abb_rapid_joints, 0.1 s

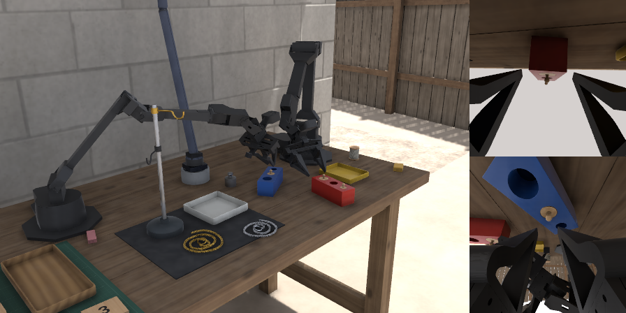R joints 72 44 54 15 51 -31, 220 164 90, -4 56 -83, -99 -10 -2, 26. L joints 63 -4 151 87 -45 -42, 317 276 62, 82 -6 -57, 7 100 -1, 66. Camera 1274 -670 570, -79 52 -32, 56 83 -3
T_ROB_R: MoveAbsJ [72.1,43.6,54.5,15.4,51.1,-30.7], vmax, fine, tool0;
T_ROB_R: g_MoveTo 26.0;
T_ROB_L: MoveAbsJ [63.4,-4.2,150.8,86.9,-44.7,-41.6], vmax, fine, tool0;
T_ROB_L: g_MoveTo 66.0;

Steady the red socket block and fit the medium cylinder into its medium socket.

T_ROB_R: MoveAbsJ [72.5,43.6,57.0,15.4,47.3,-30.7], vmax, fine, tool0;
T_ROB_R: g_MoveTo 26.1;
T_ROB_L: MoveAbsJ [60.6,-0.1,150.5,80.1,-43.2,-35.8], vmax, fine, tool0;
